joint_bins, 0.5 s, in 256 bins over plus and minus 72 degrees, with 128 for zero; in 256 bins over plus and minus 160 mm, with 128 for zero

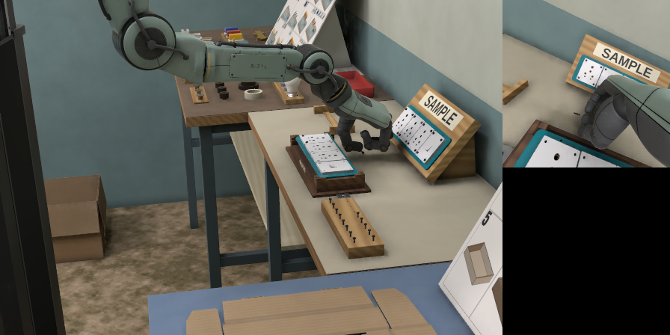R joints -26 11 70 2 -42 20, 587 293 10, -4 24 -97, 98 18 0, 0, tips 22 43 129, 24 69 130, 8 52 89, -14 49 79. Torso joints 794. Base. Camera 528 -1388 619, -10 93 -36, 99 9 -4

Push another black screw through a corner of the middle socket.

127 130 121 132 132 122 0 128 128 128 128 128 128 128 128 128 128 128 128 128 128 128 128
